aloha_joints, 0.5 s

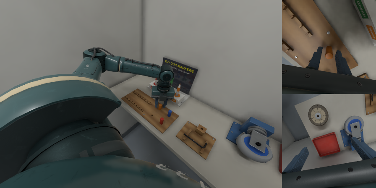R joints 115 37 -100 83 -71 98 -135, 508 -204 266, 0 0 -100, 0 100 0, 110. L joints 80 66 -93 108 83 -80 -92, 424 316 31, 0 0 -100, 71 -70 0, 34. Torso joints 350. Base. Head 51 41. Camera 82 66 479, 47 59 -66, 78 -62 0
[1.402, 1.144, -1.621, 1.882, 1.441, -1.398, -1.599, 0.31, 2.013, 0.648, -1.748, 1.444, -1.235, 1.708, -2.354, 1.00, 0.350, 0.000, 0.000, 0.000, 0.896, 0.723]

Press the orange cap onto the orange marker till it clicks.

[1.404, 1.145, -1.620, 1.883, 1.442, -1.400, -1.599, 0.00, 2.012, 0.648, -1.748, 1.444, -1.235, 1.708, -2.354, 1.00, 0.350, 0.000, 0.000, 0.000, 0.895, 0.723]
